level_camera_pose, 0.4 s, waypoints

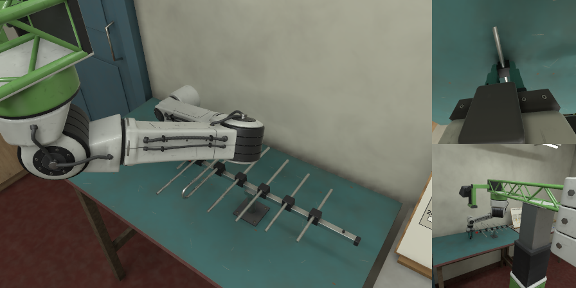R -126 828 908, 0 100 0, 79 0 -61, 25. Base. Camera 1656, -4 65 76, 100 5 0
R469707477500600500579500439025 B500500500

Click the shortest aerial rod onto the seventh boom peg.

R470694476500600500579500439000
